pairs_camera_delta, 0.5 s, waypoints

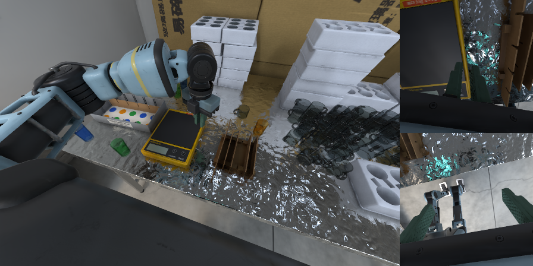R 303 70 135, 0 62 79, 95 24 -19, 110. L 1 -40 483, -1 62 79, 79 49 -37, 14. Base. Head 18 52. Camera 473, 0 -62 -79

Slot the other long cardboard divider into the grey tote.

R: position x=+0 y=+0 z=+0 | L: position x=+86 y=+53 z=-13 rotation rx=+0.4 ry=-10.4 rz=-13.6 | base forward=+0 left=+0 turn_left=+0.0
